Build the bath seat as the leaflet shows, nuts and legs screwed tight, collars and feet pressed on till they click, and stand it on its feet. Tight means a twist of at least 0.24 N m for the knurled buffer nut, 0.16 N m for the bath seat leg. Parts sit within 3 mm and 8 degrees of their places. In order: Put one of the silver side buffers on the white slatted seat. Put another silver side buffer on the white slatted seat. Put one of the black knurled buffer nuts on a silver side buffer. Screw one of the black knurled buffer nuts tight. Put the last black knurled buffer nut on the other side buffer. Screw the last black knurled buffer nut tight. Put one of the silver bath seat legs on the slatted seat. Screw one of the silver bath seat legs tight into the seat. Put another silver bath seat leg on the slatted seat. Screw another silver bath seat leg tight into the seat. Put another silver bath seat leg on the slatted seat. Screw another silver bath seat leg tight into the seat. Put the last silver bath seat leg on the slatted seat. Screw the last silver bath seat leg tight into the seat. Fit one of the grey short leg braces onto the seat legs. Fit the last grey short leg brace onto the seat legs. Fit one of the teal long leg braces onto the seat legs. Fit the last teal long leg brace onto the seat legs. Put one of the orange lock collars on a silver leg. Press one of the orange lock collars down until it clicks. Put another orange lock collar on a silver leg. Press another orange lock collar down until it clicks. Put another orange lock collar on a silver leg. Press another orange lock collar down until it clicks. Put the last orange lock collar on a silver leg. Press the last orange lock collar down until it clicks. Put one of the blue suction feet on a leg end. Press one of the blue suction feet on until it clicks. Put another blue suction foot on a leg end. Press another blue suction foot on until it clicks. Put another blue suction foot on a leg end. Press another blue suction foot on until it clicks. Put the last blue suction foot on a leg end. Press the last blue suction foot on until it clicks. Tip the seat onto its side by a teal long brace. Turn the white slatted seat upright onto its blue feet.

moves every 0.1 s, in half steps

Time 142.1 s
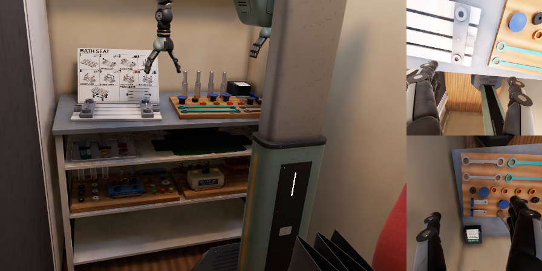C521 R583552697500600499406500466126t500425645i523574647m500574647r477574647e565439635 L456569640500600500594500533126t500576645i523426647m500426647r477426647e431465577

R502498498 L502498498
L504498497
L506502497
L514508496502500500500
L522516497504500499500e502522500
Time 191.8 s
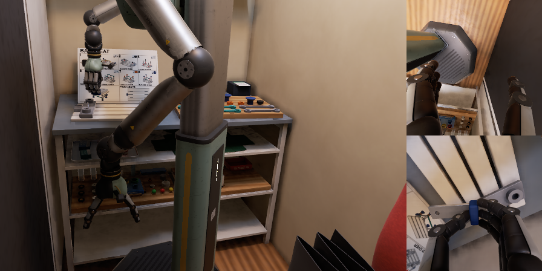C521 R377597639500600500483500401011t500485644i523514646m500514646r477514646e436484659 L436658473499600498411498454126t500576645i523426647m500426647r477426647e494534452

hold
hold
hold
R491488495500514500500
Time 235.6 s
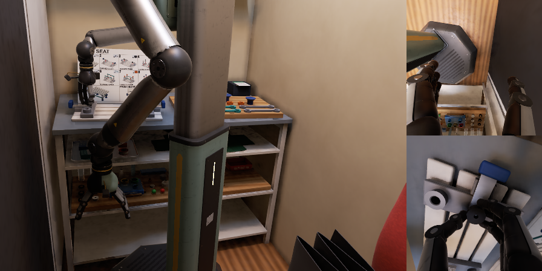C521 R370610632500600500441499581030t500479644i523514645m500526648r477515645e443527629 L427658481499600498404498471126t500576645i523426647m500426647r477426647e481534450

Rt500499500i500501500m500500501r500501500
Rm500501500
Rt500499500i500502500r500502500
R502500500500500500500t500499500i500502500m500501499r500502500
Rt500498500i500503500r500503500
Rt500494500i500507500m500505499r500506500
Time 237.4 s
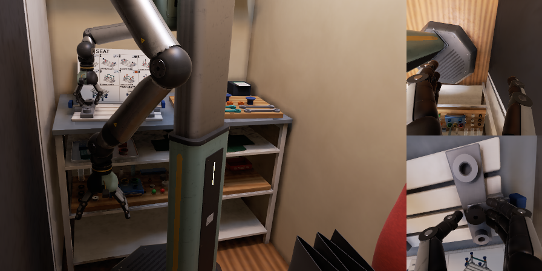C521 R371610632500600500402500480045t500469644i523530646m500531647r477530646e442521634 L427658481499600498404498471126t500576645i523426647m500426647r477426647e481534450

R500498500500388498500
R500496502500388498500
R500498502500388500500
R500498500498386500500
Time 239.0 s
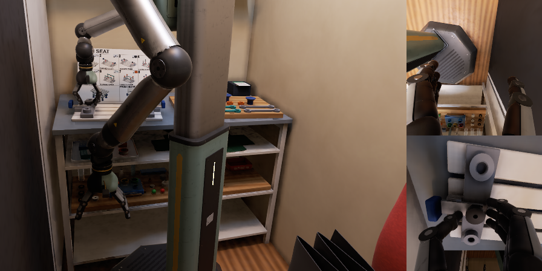C521 R370610632500600500586500551045t500469644i523530646m500531647r477530646e433502639 L427658481499600498404498471126t500576645i523426647m500426647r477426647e481534450

R502496498500388500500
R504498497500388500500
R504498499500386500500
R502498500500418498500
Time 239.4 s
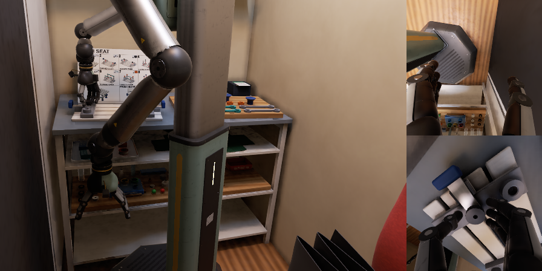C521 R370610631500600501518499598045t500469644i523530646m500531647r477530646e431496640 L427658481499600498404498471126t500576645i523426647m500426647r477426647e481534450

R502496500500462500500
hold
hold
hold
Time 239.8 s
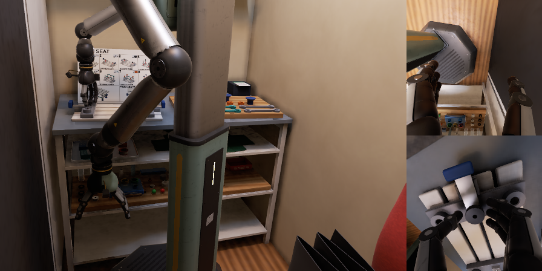C521 R370610632500600501501499600045t500469644i523530646m500531647r477530646e431495640 L427658481499600498404498471126t500576645i523426647m500426647r477426647e481534450

Rt500503500i500497500m500496500r500497500
Rt500506500i500493500m500493500r500493500
Rt500510500i500490500m500490500r500490500
Rt500511500i500489500m500489500r500489500
Rt500501500i500501500m500499500r500501500
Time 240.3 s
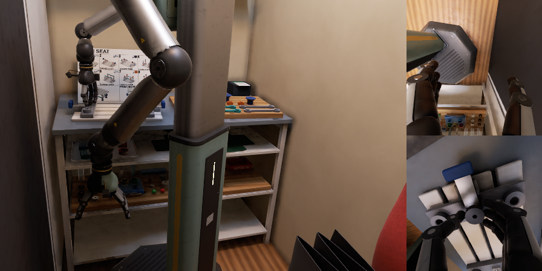C521 R370610632500600501501499600031t500476645i523522646m500524647r477522646e431495640 L427658481499600498404498471126t500576645i523426647m500426647r477426647e481534450

Rt500502499i500502500m500498499r500502500
Rt500505497i500501499m500496497r500501499
Rt500507497m500495498
R502500498500530500500t500509498i500495499m500492498r500495499
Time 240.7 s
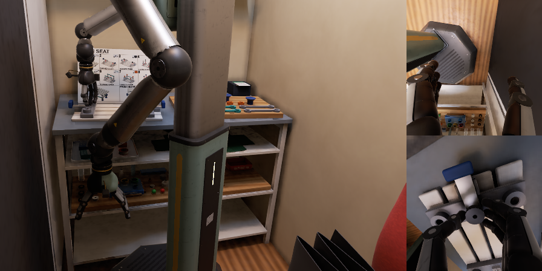C521 R370610632500600501501499600030t500477644i523522646m500525646r477522646e431495640 L427658481499600498404498471126t500576645i523426647m500426647r477426647e481534450

R500498500500576500500
R500498500500604500500
R502498502500614502500i500497500m500490498r500498500
R502500502500614502500t500507498m500489498r500498500
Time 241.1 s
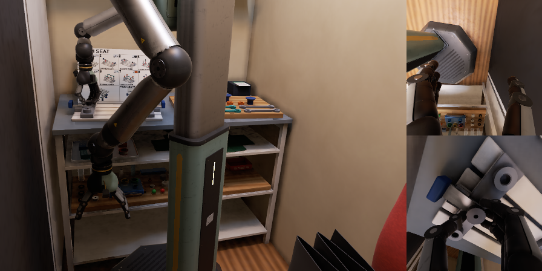C521 R370610632500600501565500576029t500479644i523518645m500526647r477518645e433500640 L427658481499600498404498471126t500576645i523426647m500426647r477426647e481534450

R502500502500614502500m500488498
R502500500500612502500t500508498r500498500
R502500500500614502500i500499500
R504500499500612500500
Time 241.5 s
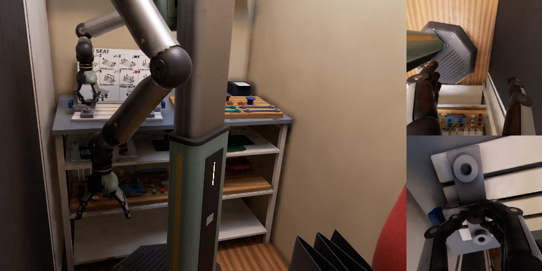C521 R370610632500600501600500500029t500478644i523517645m500525647r477516645e435505639 L427658481499600498404498471126t500576645i523426647m500426647r477426647e481534450

R504500499500616500500
R502500498500616502500
R504500497500614502500
R504500497500614502500
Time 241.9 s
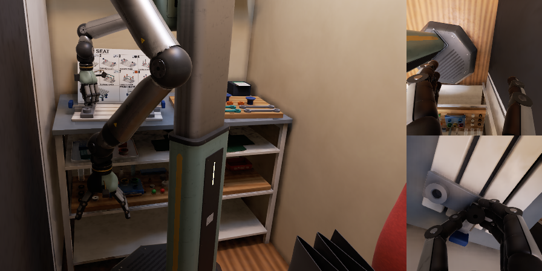C521 R370610633500600500564500423029t500478644i523516645m500525647r477516645e437510638 L427658481499600498404498471126t500576645i523426647m500426647r477426647e481534450

R502502498502614502500
R502502498502616502500
R504500497500616502500
R502502498500612502500
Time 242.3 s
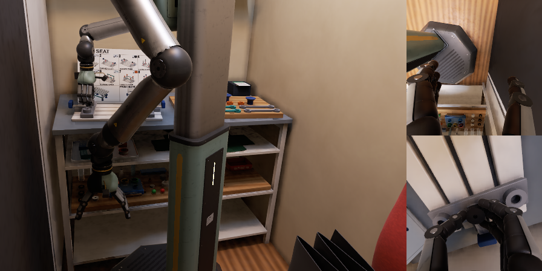C521 R370610633500600500483500401029t500478644i523516645m500525647r477516645e440515637 L428658481499600498404498471126t500576645i523426647m500426647r477426647e481534450

R502502498500614500500
R501500496502614500500
R502502498502612502500
R502502498502616502500
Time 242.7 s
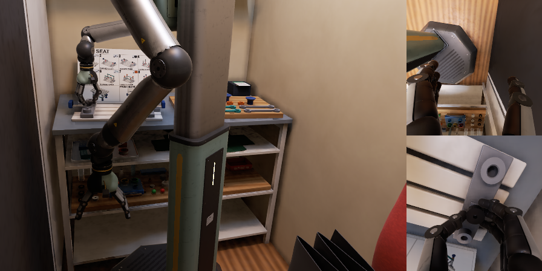C521 R371610632500600500414500449029t500478644i523516645m500525647r477516645e441519635 L427658481499600498404498471126t500576645i523426647m500426647r477426647e481534450

R502502498502614502500
R502502498502616500500
R501502496500612500500
R502502498500612502500
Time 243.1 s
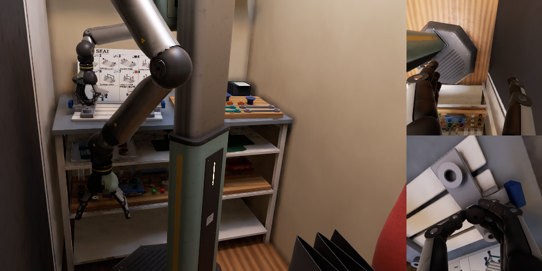C521 R370610632500600500406500533029t500478644i523516645m500525647r477516645e442524631 L427658481499600498404498471126t500576645i523426647m500426647r477426647e481534450

R502502498502612502500
R504502497502586500500
R504502497500538500500
Rt500508498i500499500m500487497r500499500
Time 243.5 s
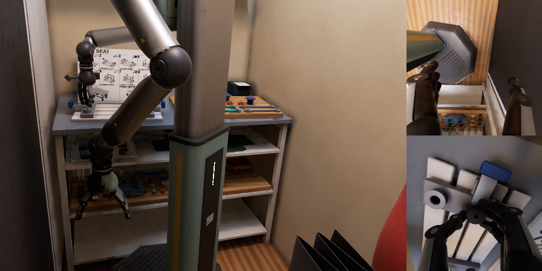C521 R370610632500600500440500580029t500479644i523516645m500526647r477516645e443527629 L427658481499600498404498471126t500576645i523426647m500426647r477426647e481534450

R504502499500500500500
R502498500500500500500
hold
hold
hold
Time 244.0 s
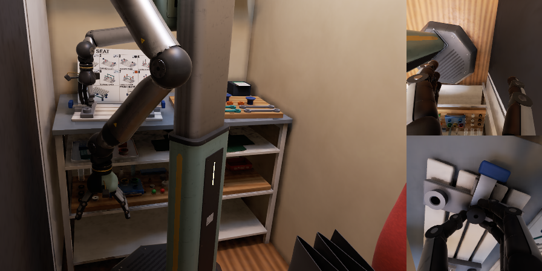C521 R370610632500600500441500581029t500479645i523515645m500525647r477515645e443527629 L427658481499600498404498471126t500576645i523426647m500426647r477426647e481534450

hold
R502498500
hold
Rt500509497i500499500m500486497r500499500
hold
Rt500506498m500491498
Rt500501500i500501500m500498500r500501500
Rt500499500m500501500
Ri500502500r500502500
Rt500499500i500502500m500501500
Rt500499500i500502500r500502500
Rt500496500i500504500m500504499r500504500
Rt500491500i500510501m500506499r500510501
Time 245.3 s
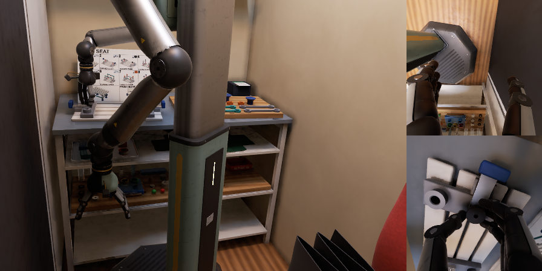C521 R370610632500600500441500580034t500477645i523517645m500528648r477517645e443527629 L427658481499600498404498471126t500576645i523426647m500426647r477426647e481534450

Rt500491500i500512501m500506499r500512501
Ri500510501m500503500r500510501
Rm500500499r500507501
Rm500498500
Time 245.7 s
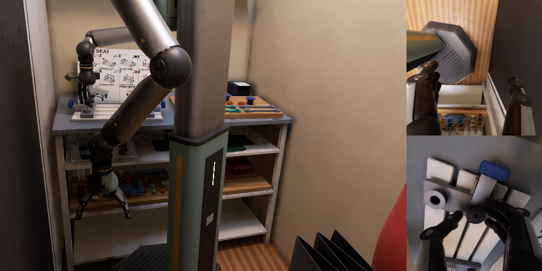C521 R370610632500600500441500580047t500468645i523529646m500533647r477528646e443527629 L427658481499600498404498471126t500576645i523426647m500426647r477426647e481534450

R502498500500486500500i500502500r500502500
R504500499500444500500
R504502499500408500500m500499500
R504502501500392498500
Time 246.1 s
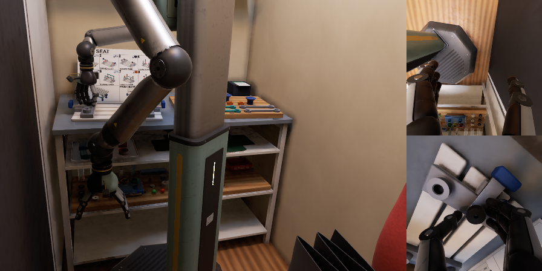C521 R370610632500600500414499552046t500468645i523530646m500531647r477530647e443525631 L427658481499600498404498471126t500576645i523426647m500426647r477426647e481534450

R504500501500392498500
R502498502500390500500
R502498502498390500500
R503496504498392498500
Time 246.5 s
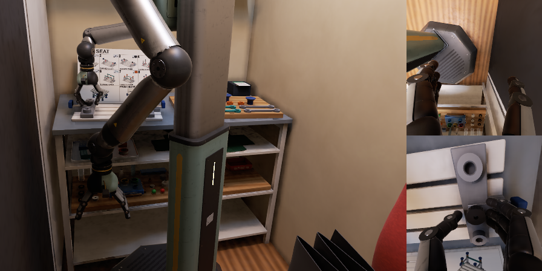C521 R371610632500600500404500472045t500468645i523530646m500531647r477530646e442521634 L427658481499600498404498471126t500576645i523426647m500426647r477426647e481534450

R500498502500392498500
R498498502500390500500
R500498502500390500500
R500496502500394498500
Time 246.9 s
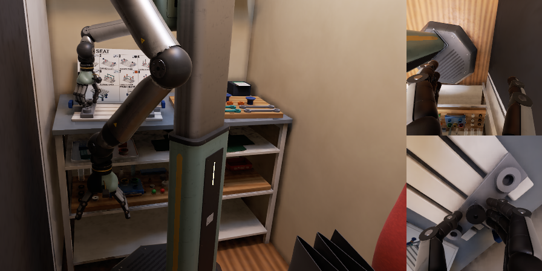C521 R371610633500600501455500411045t500468645i523530646m500531647r477530646e441517636 L427658481499600498404498471126t500576645i523426647m500426647r477426647e481534450

R498496500500392498500
R496498499500392500500
R498498498500390500500
R500498498500392498500
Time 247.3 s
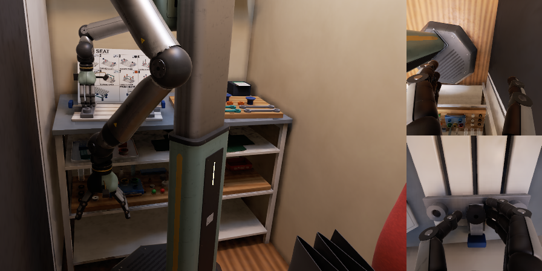C521 R370610633500600501536501407045t500468645i523530646m500531647r477530646e438513638 L427658481499600498404498471126t500576645i523426647m500426647r477426647e481534450

R498498498498392498500
R497498496498390498500
R499498496500390500500
R499496496500392500500
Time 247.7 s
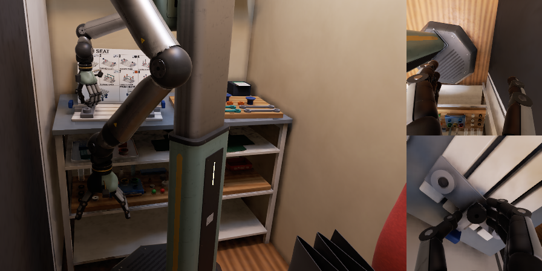C521 R369610632500600500593500464045t500468645i523530646m500531647r477530646e436508638 L427658481499600498404498471126t500576645i523426647m500426647r477426647e481534450

R502498498500394500500
R501498496500394500500
R501498496500406498500
R502498498500448498500
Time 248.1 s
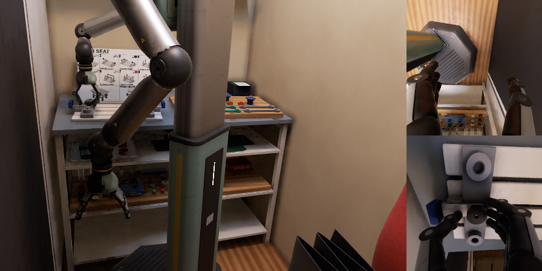C521 R369610632500600500592500540045t500468645i523530646m500531647r477530646e433503639 L427658481499600498404498471126t500576645i523426647m500426647r477426647e481534450

R502498500500484500500
hold
hold
Rt500503500i500498500m500497500r500498500
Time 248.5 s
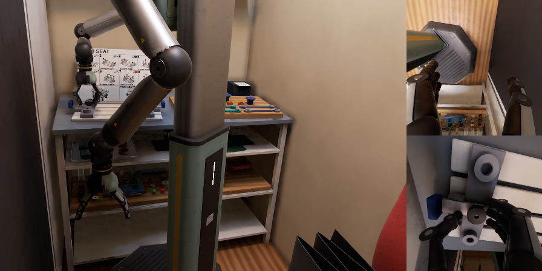C521 R369610632500600500588500547045t500468645i523530646m500531647r477530646e433503639 L427658481499600498404498471126t500576645i523426647m500426647r477426647e481534450

Rt500506500i500494500m500494500r500494500
Rt500509500i500491500m500491500r500491500
Rt500511500i500489500m500489500r500489500
Rt500512500i500488500m500500499r500488500
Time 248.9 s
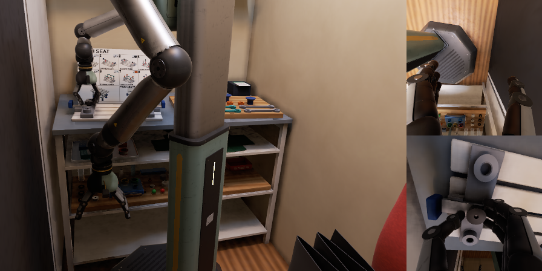C521 R369610632500600500588499547034t500475645i523523646m500526647r477523647e433503639 L427658481499600498404498471126t500576645i523426647m500426647r477426647e481534450

Rt500503499i500501500m500497499r500500499
Rt500509495i500499498m500492497r500498498
Rt500518491i500495497m500484496r500495497
R502498498500514502500t500522489i500490496m500482495r500491497
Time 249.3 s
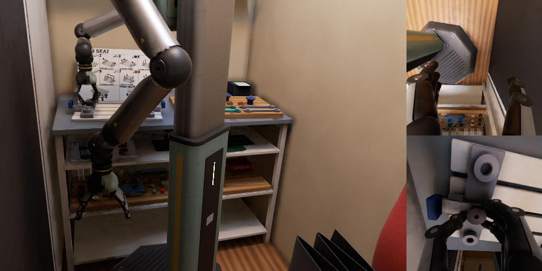C521 R369610632500600500588500547028t500480644i523518645m500527647r477518645e433503639 L427658481499600498404498471126t500576645i523426647m500426647r477426647e481534450

R502496500500552502500i500492497r500492497
R502496502500586500500t500522490i500492498m500477493r500491497
R502496502500598502500t500522490i500495499m500476493r500491497
R502496502500602502500
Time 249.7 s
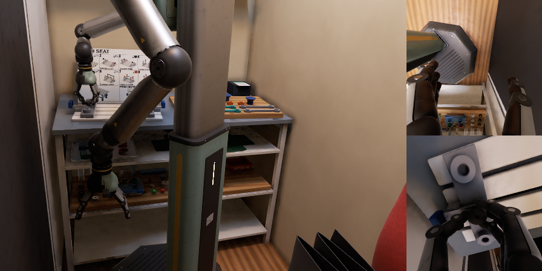C521 R369610632500600500600500493027t500482643i523510643m500527647r477514644e435506638 L427658481499600498404498471126t500576645i523426647m500426647r477426647e481534450

R504496501500600502500t500523490i500499500m500475493
R504496501500602502500
R504496501500604502500
R504498501502600502500
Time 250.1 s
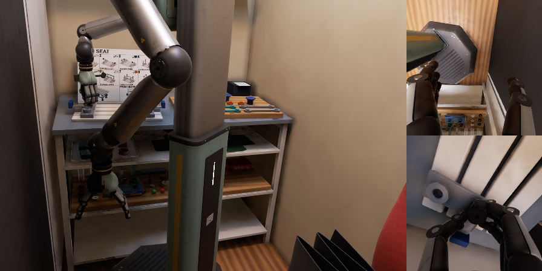C521 R369610633500600500566500425027t500482644i523509643m500527647r477514644e437511638 L427658481499600498404498471126t500576645i523426647m500426647r477426647e481534450

R504498499502600502500
R504498499502602502500
R504498499500602502500
R506498497500604502500
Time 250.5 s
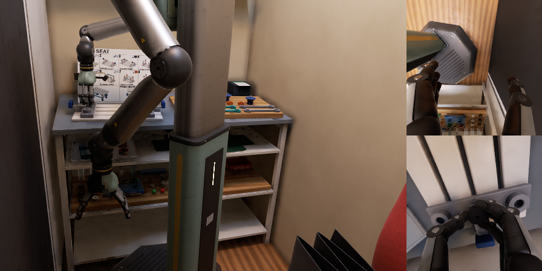C521 R370610633500600500496500400027t500483644i523509643m500527647r477513644e439515637 L428658481499600498404498471126t500576645i523426647m500426647r477426647e481534450

R506498497502602502500i500498500m500473492
R504498497502592500500
R502498498502566500500
R502498498502544500500
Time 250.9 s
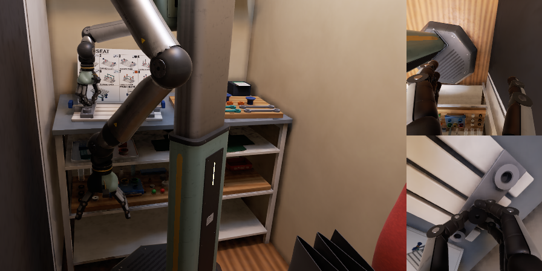C521 R371610633500600500435500424027t500483644i523509643m500527647r477512644e441518635 L428658481499600498404498471126t500576645i523426647m500426647r477426647e481534450

R502498498502532500500
R502498498502530500500
R502498498502530500500
R502498498502532500500
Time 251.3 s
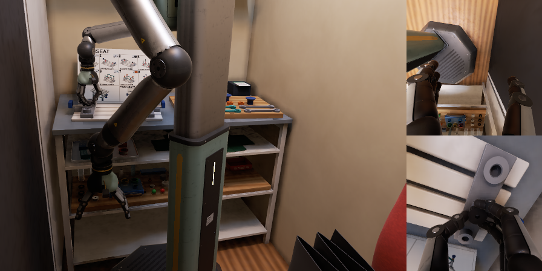C521 R371610633500600500419500442027t500483644i523509643m500527647r477512644e442520635 L427658481499600498404498471126t500576645i523426647m500426647r477426647e481534450

R502498498502532500500
R502498500500532500500
R502498500500530500500
R502498498502530500500
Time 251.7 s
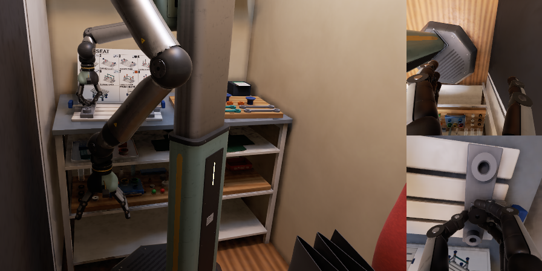C521 R371610633500600500407499462027t500483644i523509643m500527647r477512644e443521634 L427658481499600498404498471126t500576645i523426647m500426647r477426647e481534450

R502498498502532500500
R502498498502532500500
R502498498502532500500
R502498498500532500500
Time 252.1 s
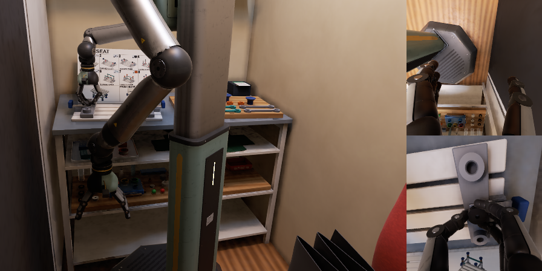C521 R371610632499600500401499485027t500483644i523508643m500527647r477512644e443523634 L427658481499600498404498471126t500576645i523426647m500426647r477426647e481534450

R502498498500532500500
R502498498500530498500
R502498498500522498500
R502498498502514500500
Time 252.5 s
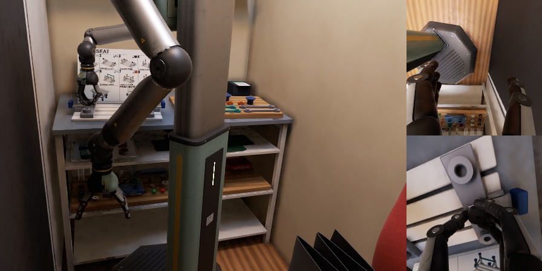C521 R371610632500600500400500505027t500483644i523508643m500527647r477512644e443523633 L427658481499600498404498471126t500576645i523426647m500426647r477426647e481534450

R502498498502512500500m500473491r500496499
R502498498500512498500
R502498498500512498500
R502498498500512500500
